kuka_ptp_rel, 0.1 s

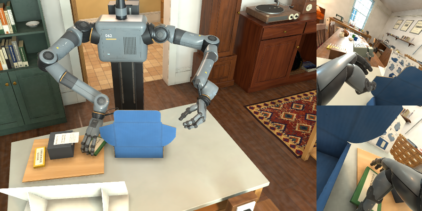R joints 70 45 -99 102 32 -71 115, 598 -92 826, 3 -1 -100, 93 -36 3, 96, tips 17 -26 116, 31 119 116, 6 120 116, -19 120 113. L joints 13 82 -23 104 112 -13 40, 635 329 1011, 33 -84 -43, -93 -36 -1, 31, tips 17 -23 123, 26 -71 125, 6 -71 124, -13 -40 66. Torso joints 664. Base. Camera 1665 204 1829, -81 0 -58, 0 100 1

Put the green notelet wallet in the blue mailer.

R: PTP_REL {A1 0.28, A2 0.49, A3 0.41, A4 0.69, A5 0.41, A6 -0.41, A7 -0.35}
